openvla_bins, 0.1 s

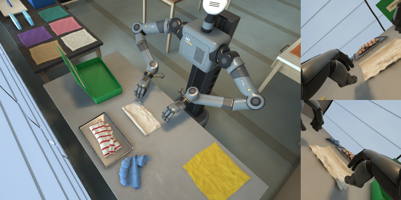R -59 -30 1307, -27 85 46, -40 33 -85, 26, tips 17 25 124, 25 68 125, 6 68 125, -14 68 121. L 103 107 1199, -43 75 50, 67 -11 73, 26, tips 17 -26 124, 25 -69 124, 6 -68 124, -14 -68 121. Base. Camera 1106, 3 -60 -80

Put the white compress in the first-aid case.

129 127 125 134 123 117 70 128 128 128 128 128 128 128 128 128 128 128 128 130 129 120 132 132 125 71 128 128 128 128 128 128 128 128 128 128 128 128 128 128 128
